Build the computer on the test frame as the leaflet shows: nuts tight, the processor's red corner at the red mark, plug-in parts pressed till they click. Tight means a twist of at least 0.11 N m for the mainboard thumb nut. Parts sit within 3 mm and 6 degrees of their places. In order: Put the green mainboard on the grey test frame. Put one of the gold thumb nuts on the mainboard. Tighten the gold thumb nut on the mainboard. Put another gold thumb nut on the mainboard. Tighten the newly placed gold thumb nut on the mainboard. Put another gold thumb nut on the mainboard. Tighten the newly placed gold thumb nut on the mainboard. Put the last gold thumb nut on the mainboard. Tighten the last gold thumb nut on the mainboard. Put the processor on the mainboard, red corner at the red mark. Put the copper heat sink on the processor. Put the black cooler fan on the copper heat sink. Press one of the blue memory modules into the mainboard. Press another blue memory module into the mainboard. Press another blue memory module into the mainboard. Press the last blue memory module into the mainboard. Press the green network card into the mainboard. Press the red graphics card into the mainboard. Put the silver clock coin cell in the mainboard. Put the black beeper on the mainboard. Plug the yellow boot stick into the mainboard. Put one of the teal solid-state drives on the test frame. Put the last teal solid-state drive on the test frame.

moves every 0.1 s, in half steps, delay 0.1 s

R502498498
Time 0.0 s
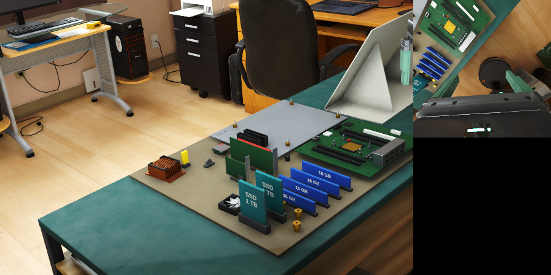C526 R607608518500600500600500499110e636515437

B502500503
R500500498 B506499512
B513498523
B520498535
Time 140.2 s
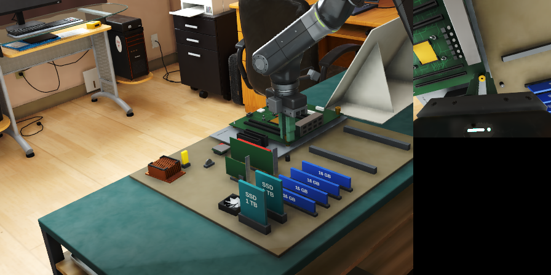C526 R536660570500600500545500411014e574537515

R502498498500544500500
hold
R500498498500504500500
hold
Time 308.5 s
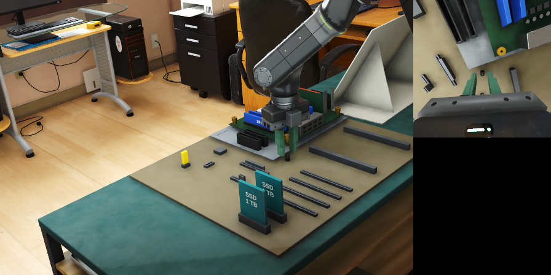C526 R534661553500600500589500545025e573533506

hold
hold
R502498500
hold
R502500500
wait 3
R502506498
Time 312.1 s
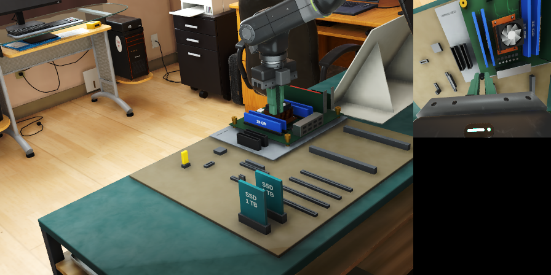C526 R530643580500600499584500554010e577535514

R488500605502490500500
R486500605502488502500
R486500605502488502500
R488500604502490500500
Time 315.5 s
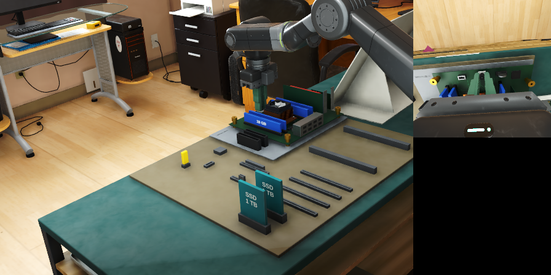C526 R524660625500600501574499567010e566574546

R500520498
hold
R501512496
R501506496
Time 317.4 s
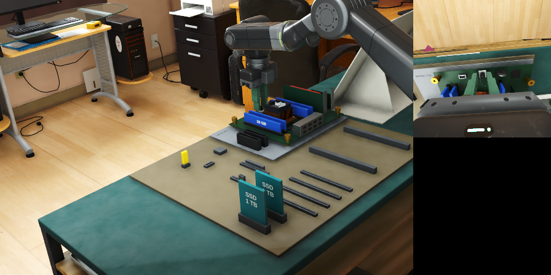C526 R524659624500600500574500567020e566574545

hold
R502486498
R500472498
R494454489
R482448475500500500509
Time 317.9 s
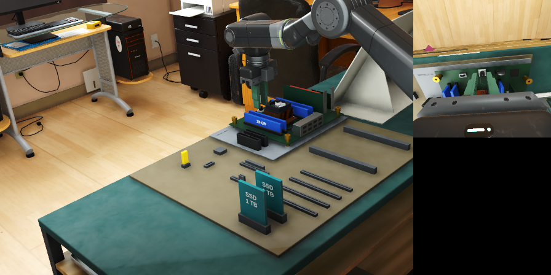C526 R524657624500600500574500567020e566573545

R463460453
R448480434
R440490425
R438494422
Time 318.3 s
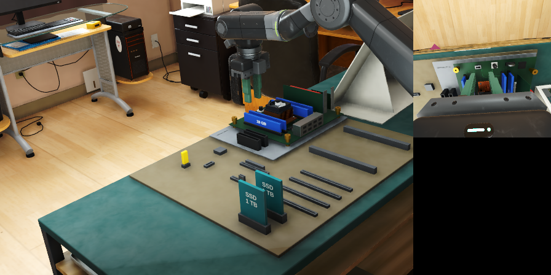C526 R517649615500600500574500567029e564566539

R437494420
R437496420
R439494420
R439494420
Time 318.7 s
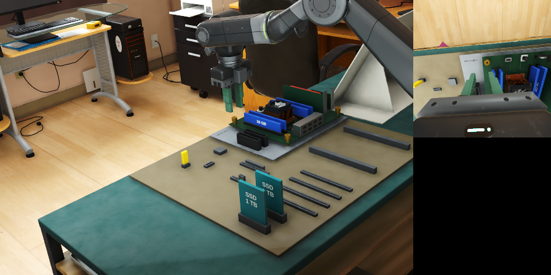C526 R502648598500600500574499567029e558561528

R437496420
R437496420
R439494420
R439494420
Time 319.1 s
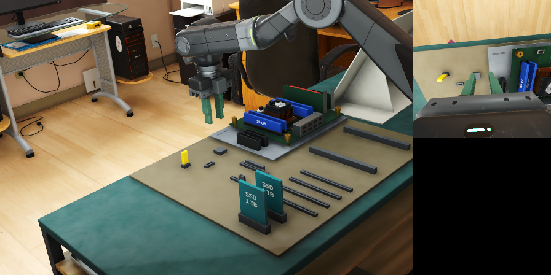C526 R488647580501600500574499567029e551560519

R438494422
R442498425
R452512439
R465526455
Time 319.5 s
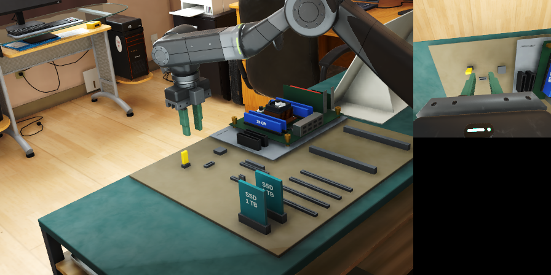C526 R474646563501600500574499567029e545561509

R482530475
R495524491
R502514498
hold
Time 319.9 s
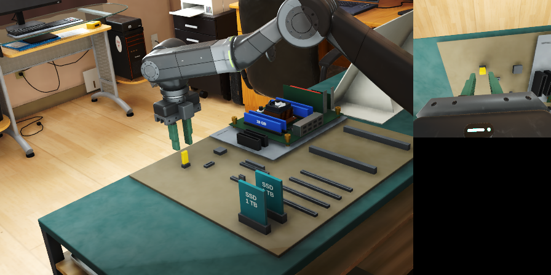C526 R469652557501600500574499567029e542565507

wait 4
R504498501
hold
R504498501
R504498501
hold
hold
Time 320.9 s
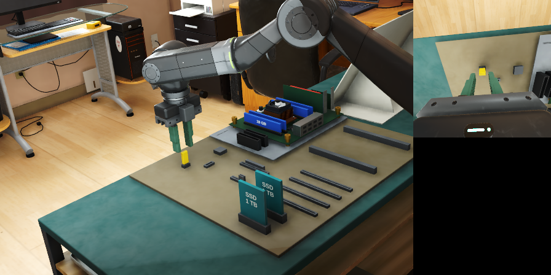C526 R469653557500600500574500567029e542565507

R502508500
R502518500
R504526499
R502526498
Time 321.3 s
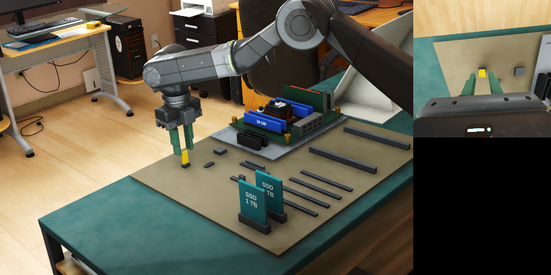C526 R469656557501600500574500567029e541566507

R502518500
R502508500
hold
R504500499500500502470
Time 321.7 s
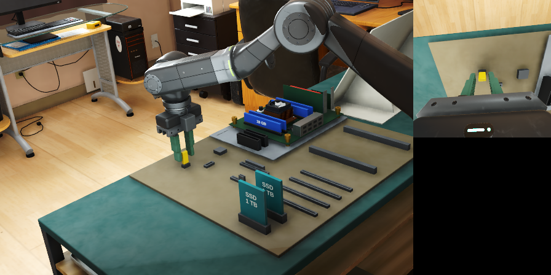C526 R469660557500600500574500567029e540567507

hold
R502498500
hold
hold
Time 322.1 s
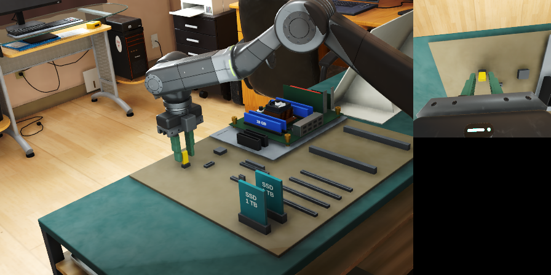C526 R469660557500600500574500567019e540567508

hold
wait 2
R504484501
R509470506
R522460526
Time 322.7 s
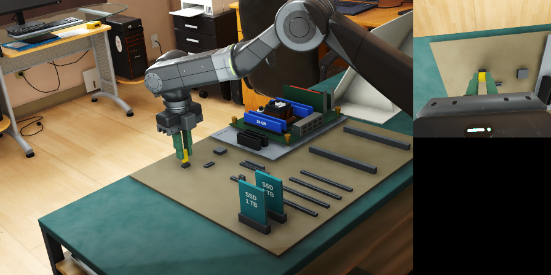C526 R469658557500600500574500567016e541567507

R539460547
R555470568
R565480580
R569484585
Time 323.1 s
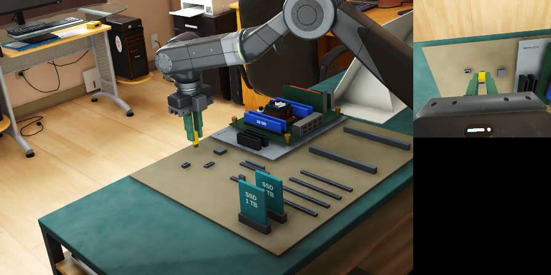C526 R479651569500600500574500567016e546562512

R567484585
R567484585
R569484585
R569486585
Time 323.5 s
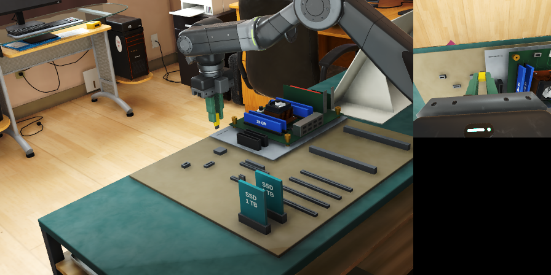C526 R493648588499600500574501567016e553561522

R567486585
R567486585500500498500
R565486580
R555500568
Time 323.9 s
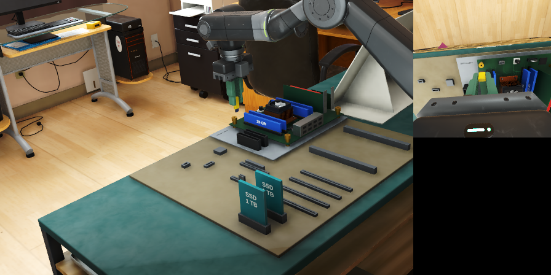C526 R507645607500600500574500567016e559564532

R544514552
R525526529
R508526510
R502516500
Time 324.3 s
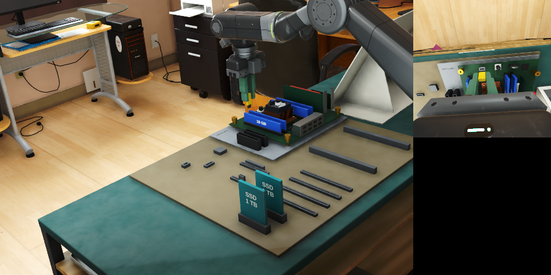C526 R515649617500600500574500567016e563569540

hold
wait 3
R501498496
R499498496
hold
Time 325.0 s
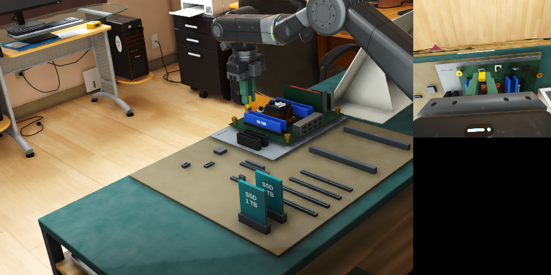C526 R515651617500600500574500567016e562570540

hold
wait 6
R502504498
R502510498
R502514498
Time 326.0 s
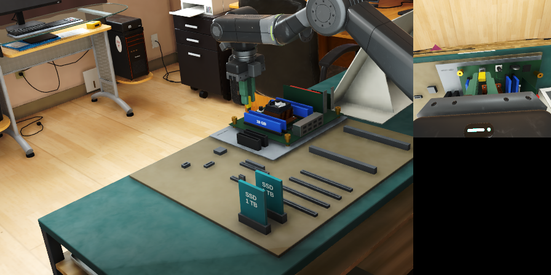C526 R515651617500600500574500567016e562570540

R500514498
R500512498
R502514498
hold
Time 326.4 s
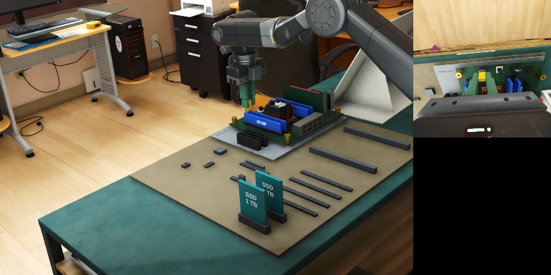C526 R515653617500600500574500567016e562571540

hold
hold
R500514498
R500520498
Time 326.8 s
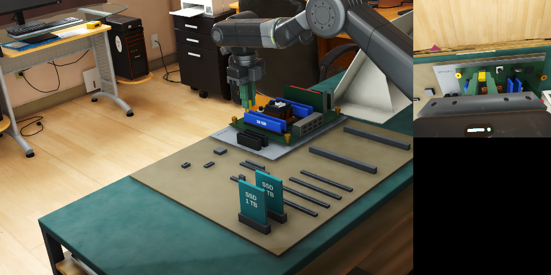C526 R515654617500600500574500567016e562571541

R500524498
R502524498
hold
hold
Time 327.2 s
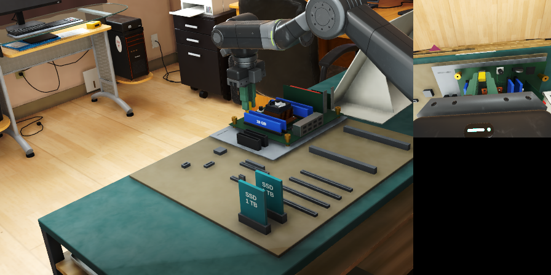C526 R515655617500600500574500567016e562572541

R500514498
R500508498
R500500498
R502496498
R502494498
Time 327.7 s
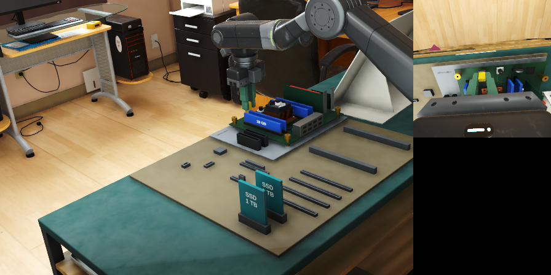C526 R515655617501600500574500567016e562572541

hold
hold
R500494498500500500510
hold
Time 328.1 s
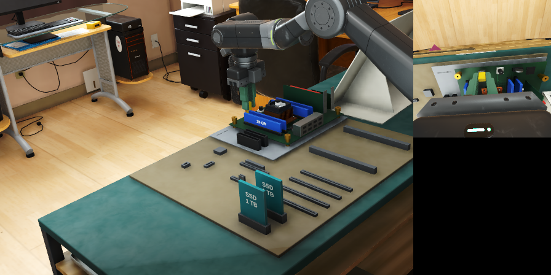C526 R515655617500600500574500567016e562571541

hold
hold
hold
hold
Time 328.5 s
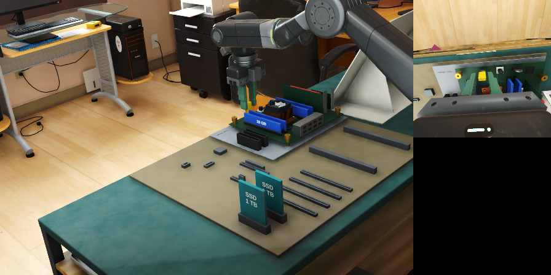C526 R515654617500600500574500567026e562571541

hold
hold
R502486498
R503470496
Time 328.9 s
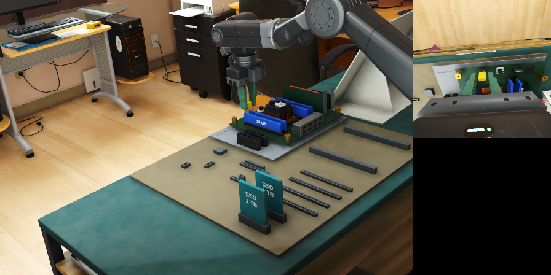C526 R515654617500600500574500567026e562572541

R502452488
R501442472500500500496
R502452443
R502470417
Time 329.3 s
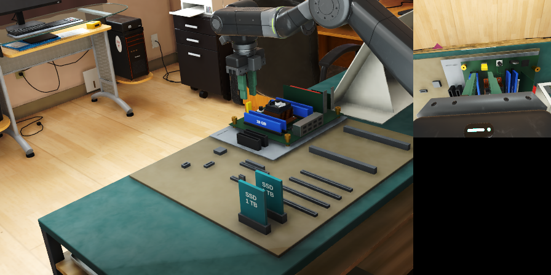C526 R515644613500600500574500567026e563566538

R501484401
R502488395
R502490395500500500500
R504488395
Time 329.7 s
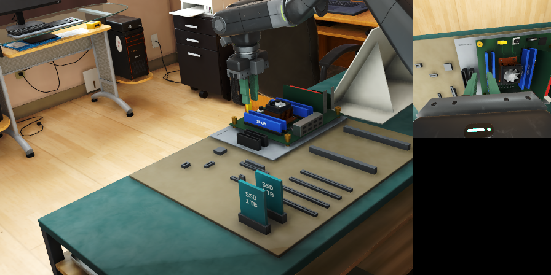C526 R515641591500600500574500567022e567549524

R504488395
R502490395
R502490395
R502490395
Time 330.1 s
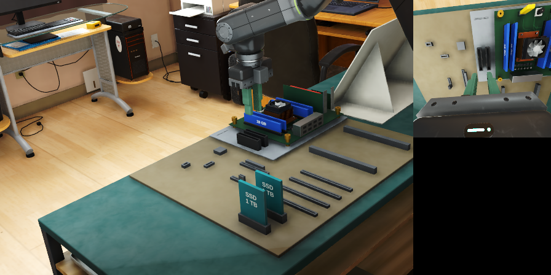C526 R516639568500600500574500567022e571537510

R504488395
R504490397
R504490397
R502490395
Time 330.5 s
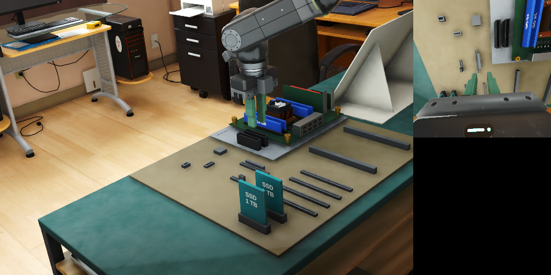C526 R516637545500600500574500567022e575529497

R502488395
R504488397
R504490397
R504490395
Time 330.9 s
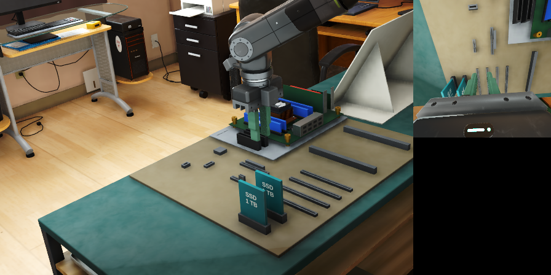C526 R516634522500600501574499567022e581523485

R502490395
R503492401
R504506417
R502520440
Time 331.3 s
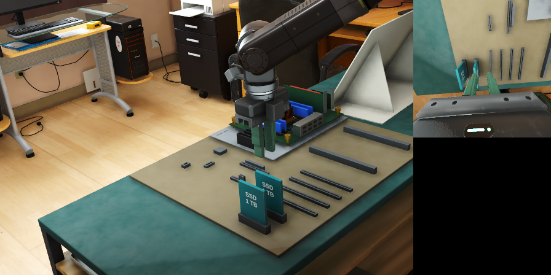C526 R516633500500600501574499567022e586520475

R502528466
R502526488
R502516498
hold
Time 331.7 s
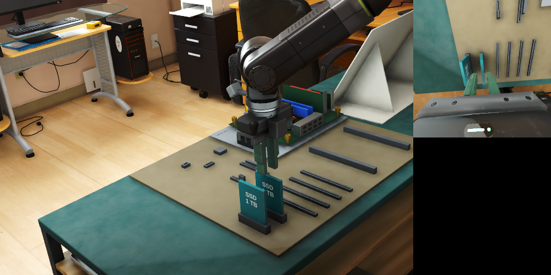C526 R517639493500600500574500567022e584520472

hold
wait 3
R504498503
hold
hold
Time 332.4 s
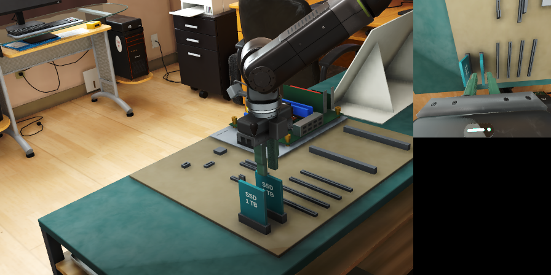C526 R517639494500600500574500567022e584520472

R502500500
hold
R502502500
R502510500
R502522500
R502532500
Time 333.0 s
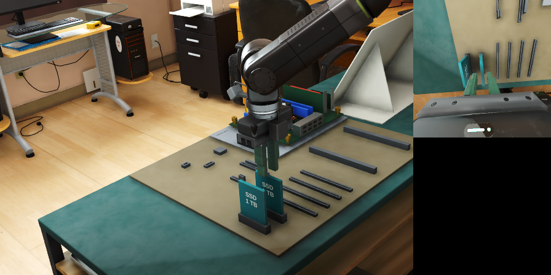C526 R517640494500600500574500567022e583521472

R504534501
R502524500
R502510500
R502502500
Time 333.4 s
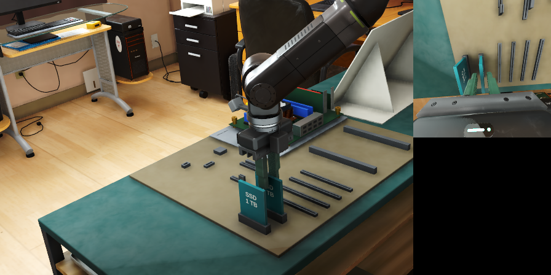C526 R517647494500600500574500567022e579523473

hold
R502498500500500500478
hold
hold
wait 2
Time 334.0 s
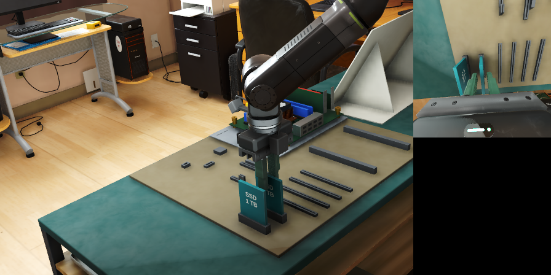C526 R517647494500600500574500567016e578523473

hold
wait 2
R502488500
R502472500
R504452503
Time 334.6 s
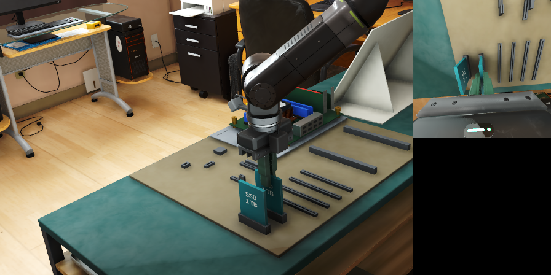C526 R517646494501600500574500567006e579523473

R502440511
R502450533
R502468559
R502484584
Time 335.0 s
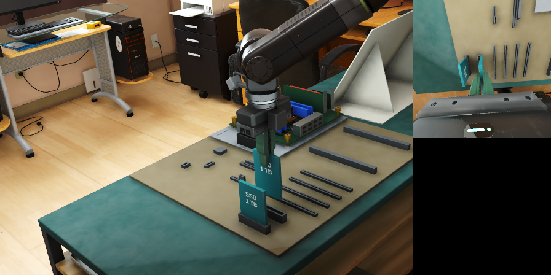C526 R517635499500600500574500567006e585520473

R501490600
R502492606
R502492606
R502492604
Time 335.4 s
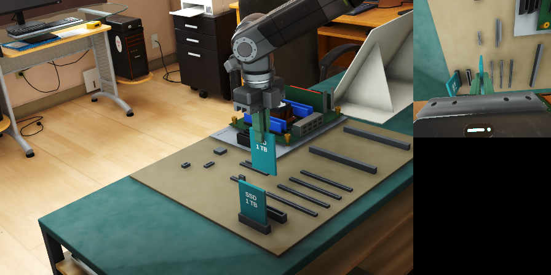C526 R517633520500600499574500567006e583521481

R502490604
R502490604
R502492604
R502492604
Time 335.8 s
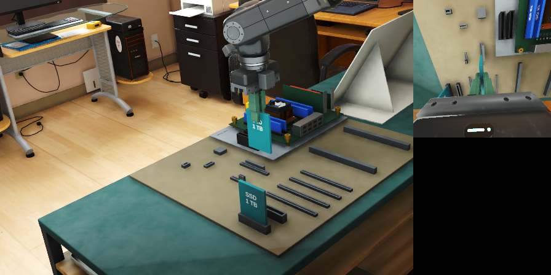C526 R516631544500600499574500567006e579525492

R502490604
R502490604
R503494600
R502508584
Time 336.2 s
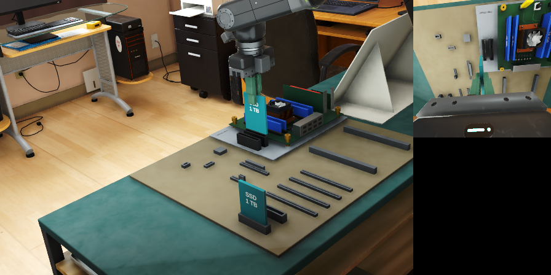C526 R516630567500600500574500567006e575532504

R502520561
R500526533
R502526511
R502516500
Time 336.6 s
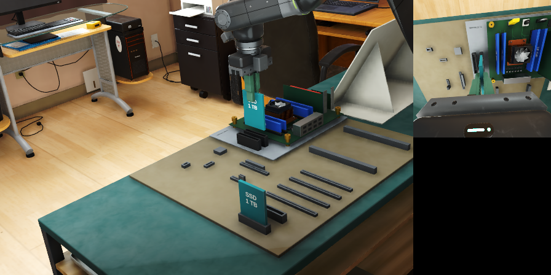C526 R516634579500600500574500567006e571538513

hold
hold
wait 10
R500504498
R500512498
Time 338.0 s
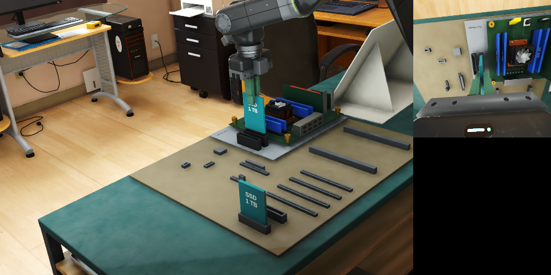C526 R516636579500600500574500567006e571539514

R502516498
R502512498
R502506498
hold
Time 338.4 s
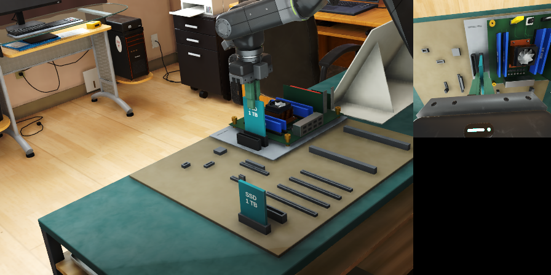C526 R516639578500600500574500567006e570540514

hold
hold
R502508498
R502518498
R500526498
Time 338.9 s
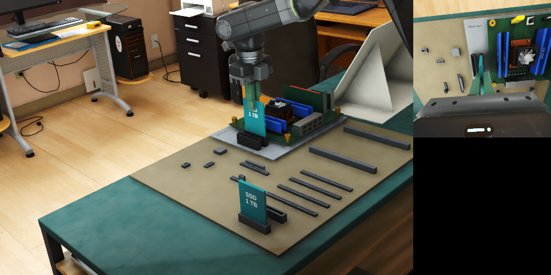C526 R516640578500600500574500567006e570540515

R500530498
R502528498
R502520500
R500520498
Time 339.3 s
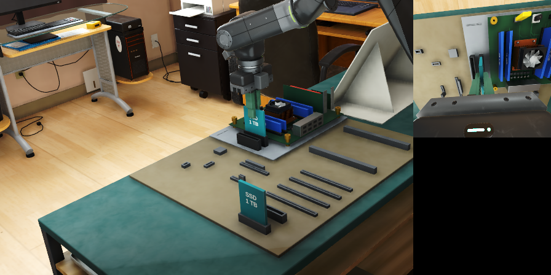C526 R516645578500600500574500567006e568542516

hold
R500514498
R500506498
R500500498
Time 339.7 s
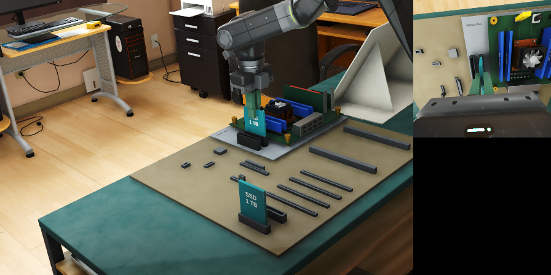C526 R516645578500600500574500567006e568542516

R500494498
R500492498
hold
hold
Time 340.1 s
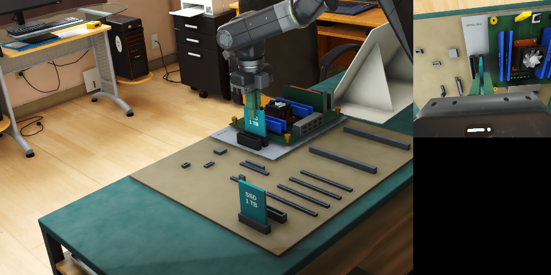C526 R516645578500600500574500567006e568542516

R500492498500500500511
hold
hold
hold
hold
